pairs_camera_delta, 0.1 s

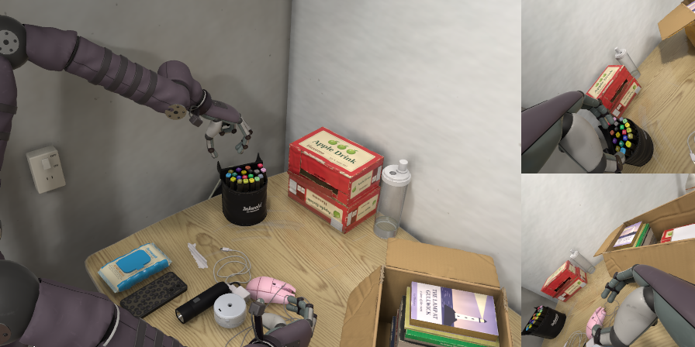R 31 254 1037, -23 -25 94, 96 10 26, 46, tips 15 12 139, 24 72 140, 7 73 140, -9 32 70, -22 32 63. L -87 -60 1380, 1 76 65, -93 25 -27, 49, tips 15 -10 139, 23 -74 141, 7 -74 141, -9 -32 70, -22 -32 63. Camera 1016, 1 -81 -58

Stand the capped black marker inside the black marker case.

done
